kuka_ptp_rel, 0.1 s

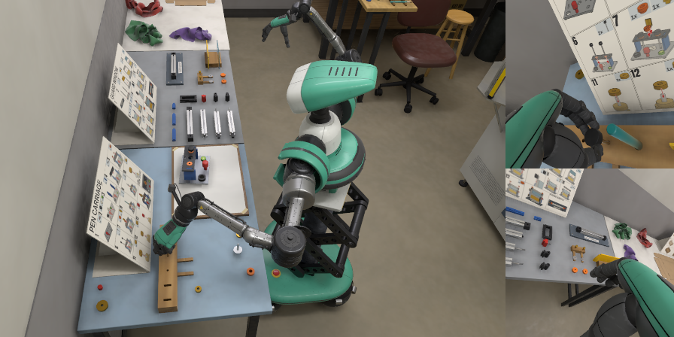R joints 126 93 -71 105 -87 98 -168, 404 -459 329, 0 1 -100, 100 0 0, 96, tips 15 -12 123, 21 106 124, 4 106 125, -13 107 122, -28 104 102. L joints 104 108 -93 119 53 -80 75, 392 561 83, 0 0 -100, -48 -88 0, 17, tips 15 -30 124, 24 -62 125, 6 -62 126, -10 -40 59, -21 -40 54. Torso joints 198. Base. Camera -90 1158 1286, 22 -64 -73, -92 -38 6

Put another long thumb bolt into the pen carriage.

L: PTP_REL {A1 0.33, A2 -0.05, A3 1.08, A4 -0.04, A5 0.69, A6 -1.05, A7 -0.74}
L: GRIP(2.1)
